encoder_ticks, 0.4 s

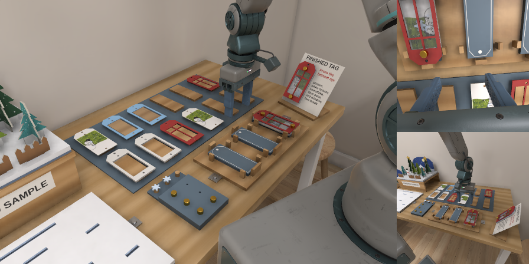R joints 9 39 0 112 -1 29 -28, 523 -71 63, 0 0 -100, -34 94 0, 68. Torso joints 561. Base. Camera -57 378 496, 71 -40 -58, -49 -87 1
2151,2497,2054,3325,2039,2373,1731,68,561,0,0,2048

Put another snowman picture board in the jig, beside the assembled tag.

2065,2565,2049,3199,2045,2427,1807,68,561,0,0,2048
